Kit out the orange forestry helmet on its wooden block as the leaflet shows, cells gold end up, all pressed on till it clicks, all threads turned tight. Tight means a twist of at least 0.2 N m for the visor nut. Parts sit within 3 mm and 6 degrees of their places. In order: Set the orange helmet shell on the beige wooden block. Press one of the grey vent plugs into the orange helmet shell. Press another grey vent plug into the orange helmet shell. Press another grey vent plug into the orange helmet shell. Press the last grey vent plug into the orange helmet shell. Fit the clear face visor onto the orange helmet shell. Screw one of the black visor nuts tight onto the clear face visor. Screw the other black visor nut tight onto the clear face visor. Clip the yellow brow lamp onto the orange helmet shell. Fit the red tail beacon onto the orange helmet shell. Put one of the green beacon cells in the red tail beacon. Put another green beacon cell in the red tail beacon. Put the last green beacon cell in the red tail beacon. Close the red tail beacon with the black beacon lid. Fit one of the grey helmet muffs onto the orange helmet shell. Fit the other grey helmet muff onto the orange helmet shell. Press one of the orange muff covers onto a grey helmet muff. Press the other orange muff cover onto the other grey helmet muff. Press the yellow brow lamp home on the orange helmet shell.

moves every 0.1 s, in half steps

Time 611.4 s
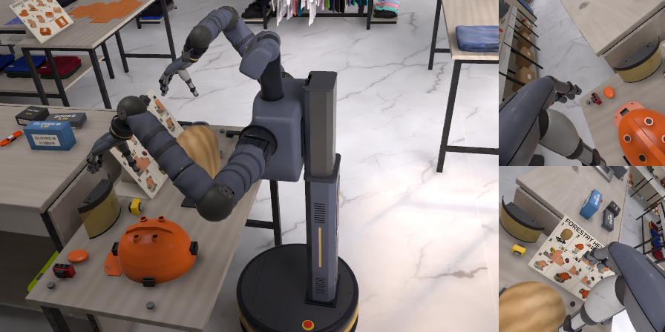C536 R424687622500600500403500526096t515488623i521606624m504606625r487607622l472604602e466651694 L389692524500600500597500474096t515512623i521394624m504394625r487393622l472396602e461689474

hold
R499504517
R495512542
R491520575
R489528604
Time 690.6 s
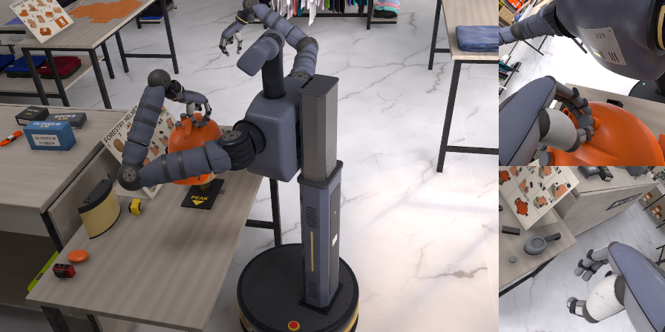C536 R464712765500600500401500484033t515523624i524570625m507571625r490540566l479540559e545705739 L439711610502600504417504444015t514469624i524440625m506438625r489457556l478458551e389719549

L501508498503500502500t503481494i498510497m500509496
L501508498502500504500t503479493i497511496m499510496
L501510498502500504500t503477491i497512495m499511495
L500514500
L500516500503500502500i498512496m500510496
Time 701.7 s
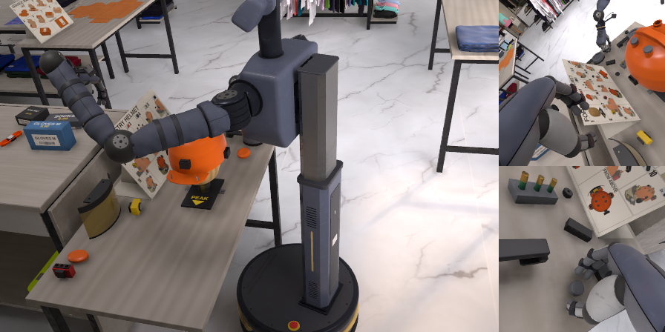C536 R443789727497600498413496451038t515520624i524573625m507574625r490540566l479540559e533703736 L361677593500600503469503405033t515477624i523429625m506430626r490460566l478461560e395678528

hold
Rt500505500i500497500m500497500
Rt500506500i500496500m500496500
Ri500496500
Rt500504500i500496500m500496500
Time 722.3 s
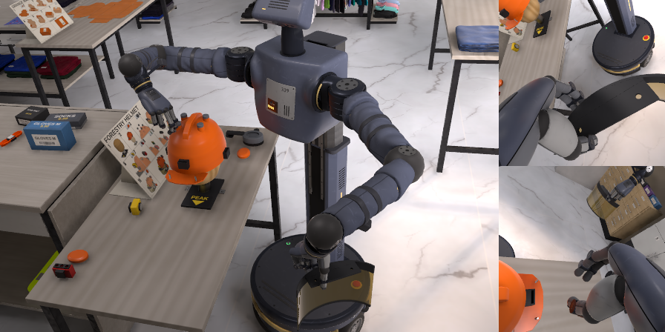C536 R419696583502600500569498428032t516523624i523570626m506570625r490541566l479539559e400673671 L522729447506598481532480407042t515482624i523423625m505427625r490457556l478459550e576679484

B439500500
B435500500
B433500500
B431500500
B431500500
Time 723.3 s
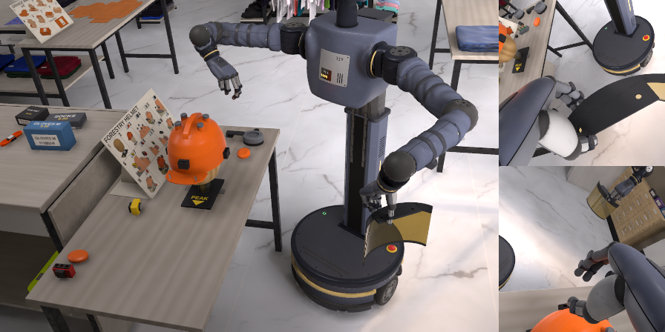C536 R467696631502600500569498428032t516523624i523570626m506570625r490541566l479539559e450673721 L570728494506598481532480407042t515482624i523423625m505427625r490457556l478459550e626679533

B457500500
B465500500
B474500500
B483500500
hold
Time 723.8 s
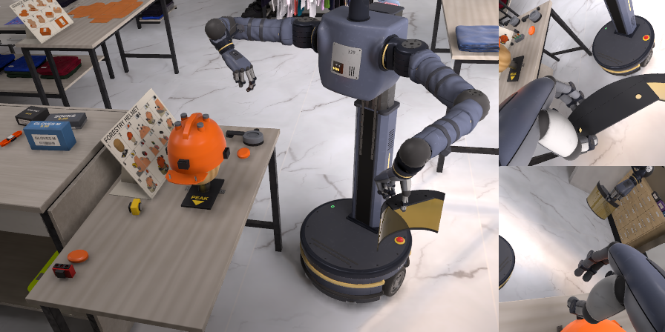C536 R480696643502600499569498428032t516523624i523570626m506570625r490541566l479539559e462673733 L583728507506598481532480407042t515482624i523423625m505427625r490457556l478459550e639679545

B499500496
B500500487
B500500474
L499496504 B500500463
R499498507 L496496505 B500500453
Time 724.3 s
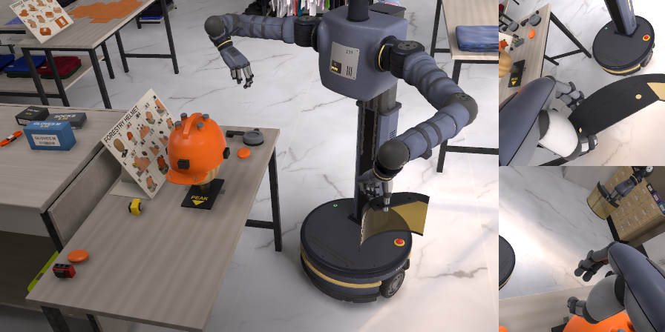C536 R477696653502600500562498422032t516523624i523570626m506570625r490541566l479539559e466673742 L568729508504598481524480405042t515482624i523423625m505427625r490457556l478459550e630679542

B500500445
R499500502500502500500 B500500437
B500500431
R500500503 L500498503 B500500426
B500500423
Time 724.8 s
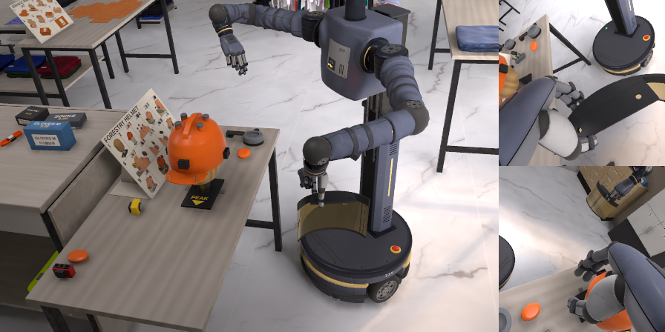C536 R474696683502600499540498408032t516523624i523570626m506570625r490541566l479539559e486673770 L525729520499598480499480402042t515482624i523423625m505427625r490457556l478459550e596679537

B500500422
L499498502 B500500422
B500500424
B500500428
L503498500 B500500434
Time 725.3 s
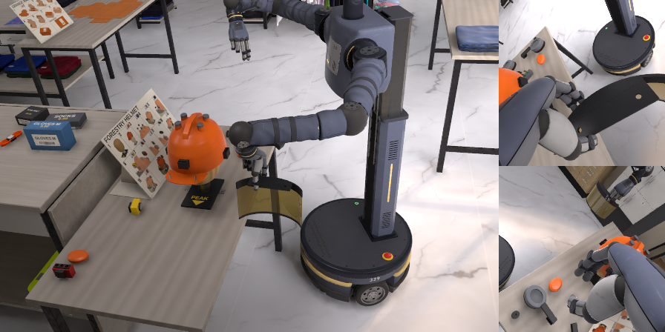C536 R480696716502600499512498401032t516523624i523570626m506570625r490541566l479539559e517673797 L483729545494598481472480406042t515482624i523423625m505427625r490457556l478459550e555679542

B500500440
B500500448
B500500458
L502500497 B500500469
B500500479
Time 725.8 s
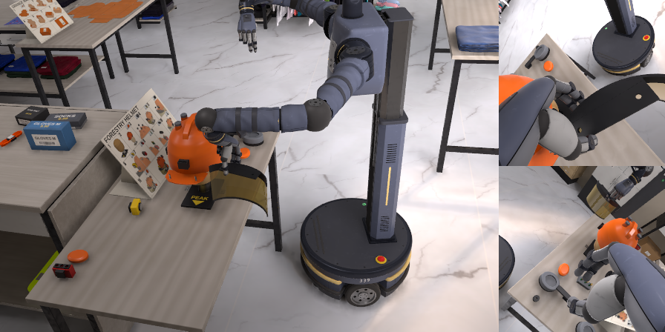C536 R488696734501600498496498400032t516523624i523570626m506570625r490541566l479539559e540673809 L463729565491598482457480412042t515482624i523423625m505427625r490457556l478459550e531679551

R500500497 B500500490
R500500497500498500500 L502498497
R500500497
hold
hold
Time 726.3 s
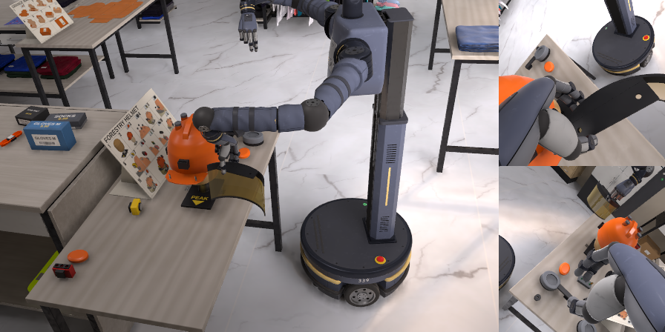C536 R489696735501600498496498400032t516523624i523570626m506570625r490541566l479539559e542673809 L462729566491598483456480413042t515482624i523423625m505427625r490457556l478459550e529679552

hold
R500508477499508494500t499492501i500507500m501507501 L491502485500488500500
R499516450499518489500t499491501i500509500m501509501 L479504468500474500500
R492526420499530482500t500492500 L476508460497464500500
R487536400496544476500 L473508460497460500500t504456482
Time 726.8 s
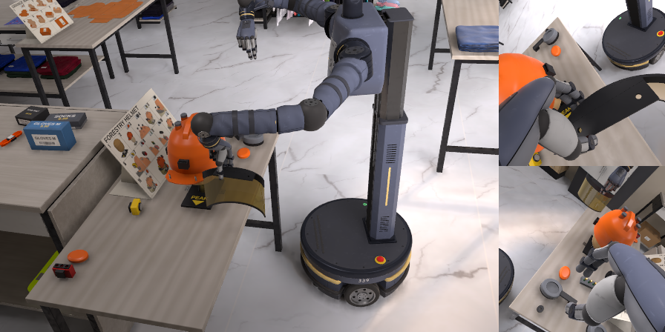C536 R488700722512599496479499402049t515515625i523579626m507579626r490541566l479539559e536674807 L458730559494598480475479405042t515482624i523423625m505427625r490457556l478459550e528679553

R481544403490552474500 L476506463497460500500
R473544415484554475500e462508477 L478504467496460502500
R468544428479554475500 L482502471495460503500
R466544437475554477500 L481502472496460502500
R462546444472552478500 L482504471496460502500
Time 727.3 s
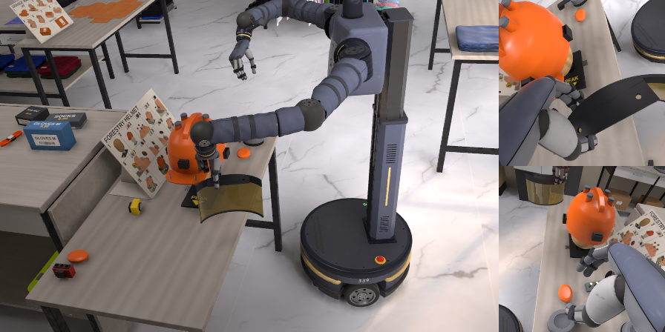C536 R480712700527591470434495425050t515514624i523579626m507579626r490541566l479539559e526678800 L452731550502597477512477404042t515482624i523423625m505427625r490457556l478459550e527680554

R459544449468550479500 L481504472495460503500
R455542457462548480500 L483504473495460503500
R453540463461546482500 L483502476496460505500
R449542467460546483500 L483502476496460505500e507494495
R447540470458546482500 L483502476496460505500
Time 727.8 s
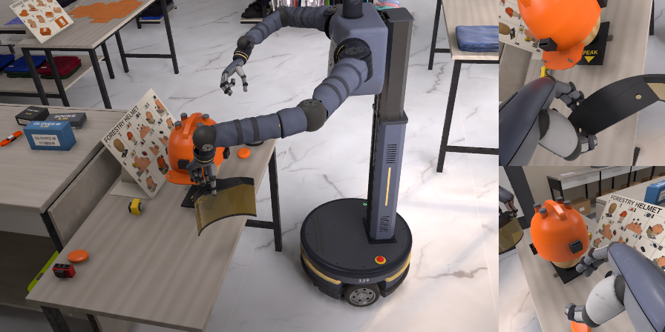C536 R467723687521569430408490463050t515514624i523579626m507579626r490541566l479539559e524688797 L448733543508596475548474416042t515482624i523423625m505427625r490457556l478459550e528680553

R443540472457544484500 L480502477496460505500
R440540473457544486500 L480504477498460506500
R440538470456544488500 L481504479498460506500
R437538463458544489500 L482504481498462506500
R437540447459544493500 L481502482498462506500
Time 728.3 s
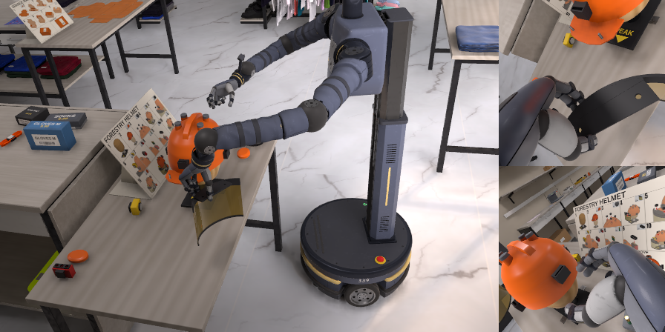C536 R450731676495534406400496504050t515514624i523579626m507579626r490541566l479539559e526717785 L443734537512596477577476441042t515482624i523423625m505427625r490457556l478459550e529680552

R440540431461546494500 L479502481498460506500
R456536434473536496500 L479504481498460506500
R474524446486522499500 L478504483501460506500
R488510470494512501500 L476502488501460506500
L475500493499460507500e493494505
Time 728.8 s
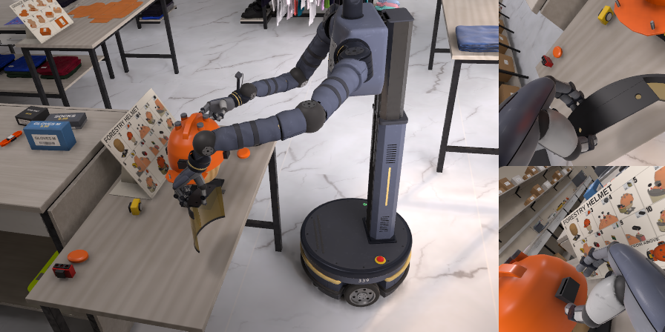C536 R441737662475518405403500525050t515514624i523579626m507579626r490541566l479539559e536745754 L436735533515597482595480474042t515482624i523423625m505427625r490457556l478459550e527681554

R500502503499502502500 L474498494499460507500e492492507
L473500496499460507500
L473502502501460506500
L472502506501460506500
L476500511502460507500
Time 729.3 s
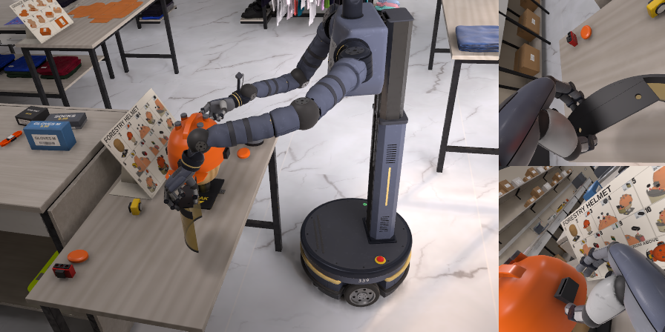C536 R441737662475517405403500526050t515514624i523579626m507579626r490541566l479539559e537745753 L429736533516598488598486511042t515482624i523423625m505427625r490457556l478459550e523680556

L478500518502460507500
L483500522502460507500
R500498500 L486502524502460507500
L490502528503460505500
L493500531503460505500
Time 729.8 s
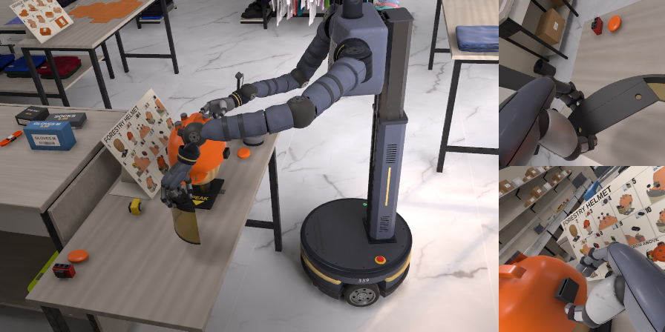C536 R441737662475517405403500526050t515514624i523579626m507579626r490541566l479539559e537745753 L425737540513599496588491547042t515482624i523423625m505427625r490457556l478459550e521679558

L496500530503460505500e492490507
L498500532505460504500
L499500533506460505500
L501502534506460505500
L503502535506458502500
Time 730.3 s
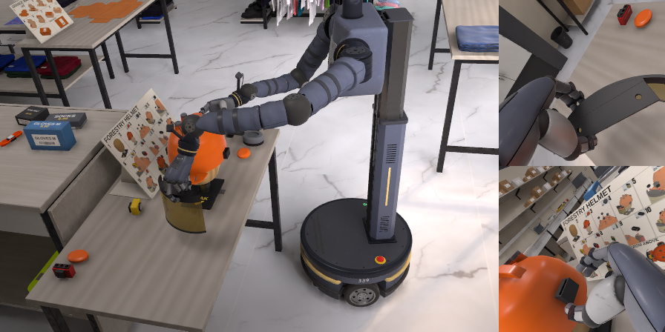C536 R441737662475517405403500526050t515514624i523579626m507579626r490541566l479539559e537746753 L424737548508600504568491573042t515482624i523423625m505427625r490457556l478459550e518678561

L506500538506458502500
L506500541506460502500
L506500543506460502500
L508502550507462501500
L511502557508464499500
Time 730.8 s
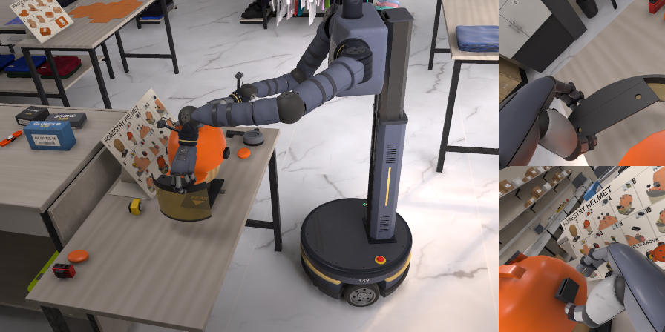C536 R441737662475517405403500526050t515514624i523579626m507579626r490541566l479539559e537745753 L426738561503599513532487594042t515482624i523423625m505427625r490457556l478459550e513679565

L511504573508478499500e489496514
L512506584508492499500e493496509
L511510570e490502510
L508518542
L503514518
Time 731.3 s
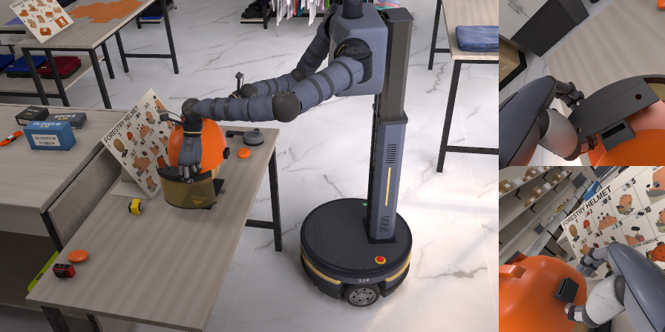C536 R441737662475517405403500526050t515514624i523579626m507579626r490541566l479539559e537746753 L428740577502598517526483595042t515482624i523423625m505427625r490457556l478459550e511679568

hold
hold
hold
hold
hold
hold
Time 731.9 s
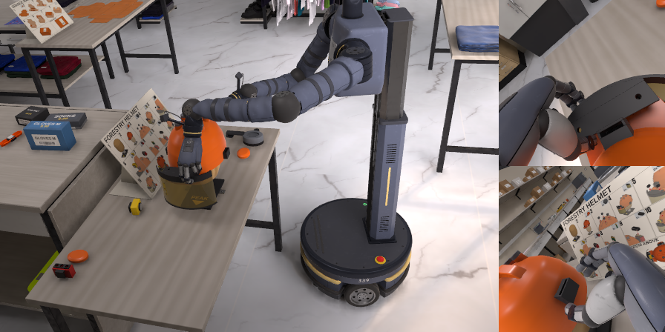C536 R441737662475517405403500526050t515514624i523579626m507579626r490541566l479539559e537745753 L428741578503598518526482595042t515482624i523423625m505427625r490457556l478459550e511680568

L502498501
hold
hold
R495502483
R492506465
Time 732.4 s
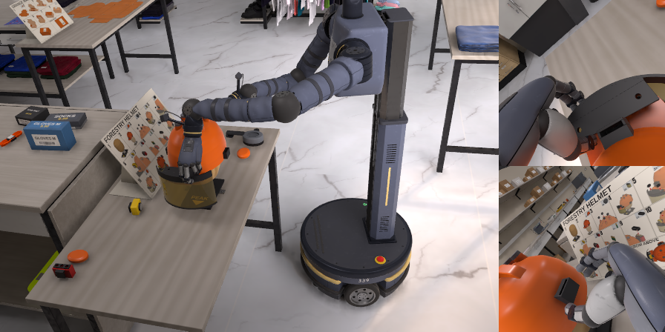C536 R441737661475517405403500526050t515514624i523579626m507579626r490541566l479539559e536746752 L429741578503598518526482595042t515482624i523423625m505427625r490457556l478459550e511680568

R490506458e485496465 L500498500
R490504464e487496472
R494502482e492498481
Re498502493
hold
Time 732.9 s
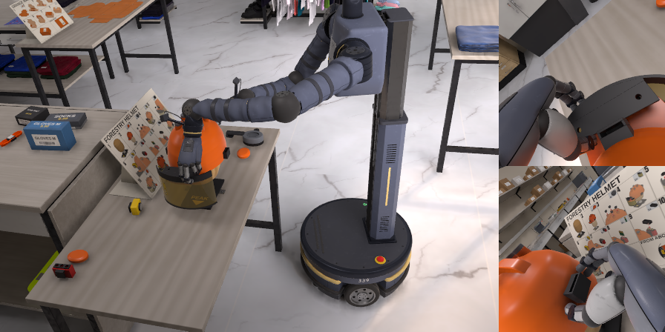C536 R439738654475517405403500526050t515514624i523579626m507579626r490541566l479539559e534745745 L428741578503598518526482595042t515482624i523423625m505427625r490457556l478459550e511679568

Rt500505500i500496499m500495499
Rt500506501i500495500m500494500
Rt500505500i500495500
Rt500504500i500496500m500495500
Rt500505500i500495500m500494500
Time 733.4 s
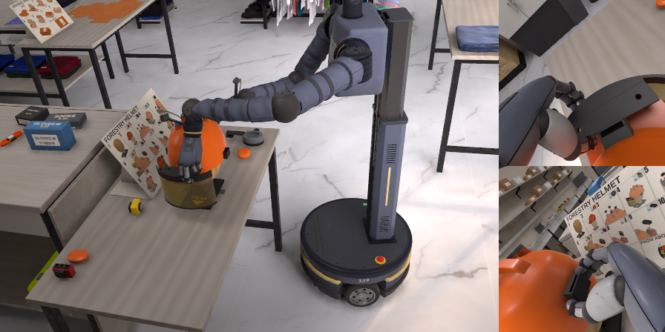C536 R439738654475517405403500526038t515520624i523574625m507573626r490541566l479539559e534745745 L429741578503598518526482595042t515482624i523423625m505427625r490457556l478459550e511679568

Ri500495500m500494500
R501500498t500504500i500495500m500498500
Rt500501500i500499500
Rt501518495i499493498m499491496r500500499l500500499
Rt503535487i498484495m499483493r500500497l500500497
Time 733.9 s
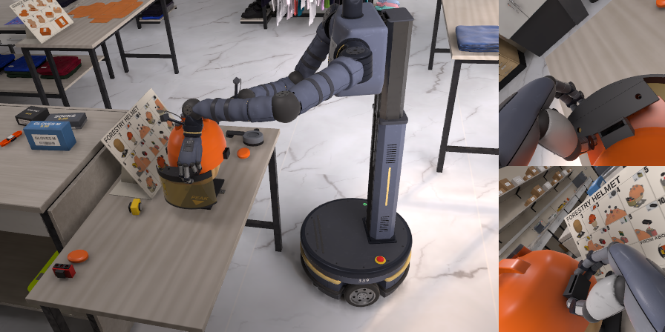C536 R439738654475517405403500526032t515522625i523570625m507569625r490541565l479539559e534745745 L429741578503598518526482595042t515482624i523423625m505427625r490457556l478459550e511679568

Rt505546479i498478492m499477490
Rt505544480r500500497
Ri498477492m498477490r500500497l501501498
Rl501501498
Rr500500497l501501498
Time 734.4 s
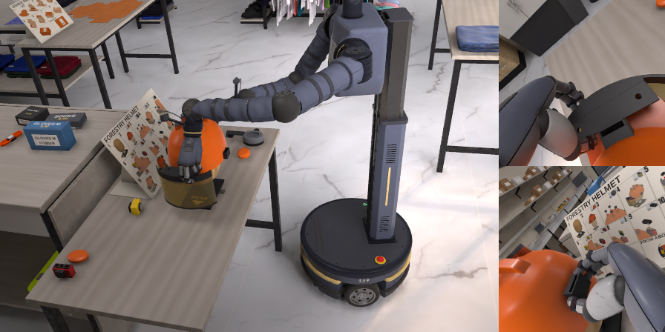C536 R439738654475517405403500526029t515524624i524569625m505569625r490541560l479540555e534745745 L429741578503598518526482595042t515482624i523423625m505427625r490457556l478459550e511679568

Rl500500498 L500500500
Rt505544479r500501497l500500498 L500510500
L497520500501498498500
Rr500501498l500501498 L497516500
Lt506456483
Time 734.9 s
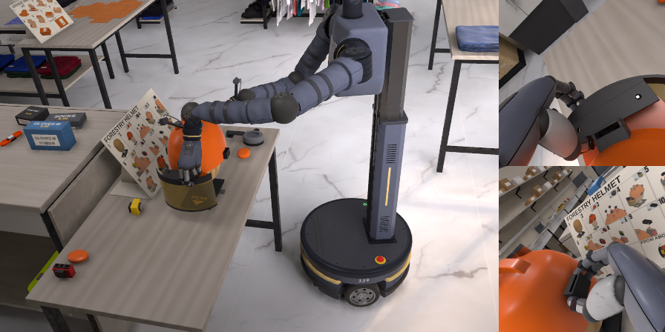C536 R439738654475517405403500526029t515525624i524569625m505569625r490542557l479541552e534745745 L428744578503598518525481595042t515482624i523423625m505427625r490457556l478459550e510681569

hold
Rr499501499l500501499
hold
hold
L501500498
L502504497499502502500
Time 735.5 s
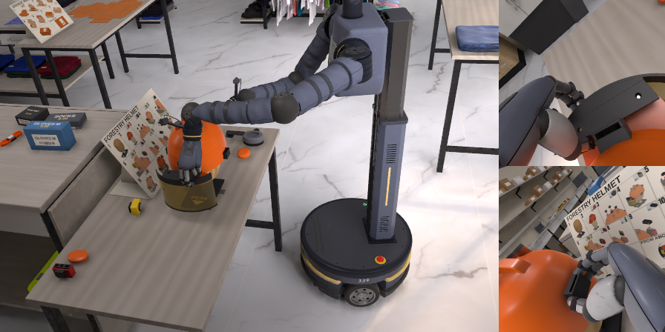C536 R439738654475517405403500526029t515525624i524569625m505569625r490542556l478542551e534745745 L428744578503598518525482595042t516482624i523423625m505427625r490457556l478459550e510681569

L501510498
L500514500
hold
L502502501
hold
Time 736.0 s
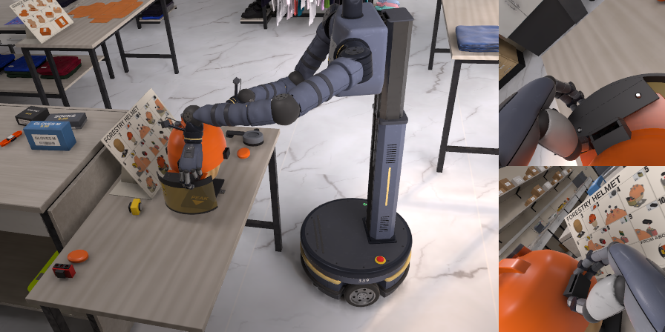C536 R439738654475517405403500526029t515525624i524569625m505569625r490542556l478542551e534745745 L428747578503598518526482595042t516482624i523423625m505427625r490457556l478459550e510682569

hold
L500504500
L500510500t502465490i498520496m500518494
Lt500488498i499507499m500506498
Lt500501500i500499500m500499500
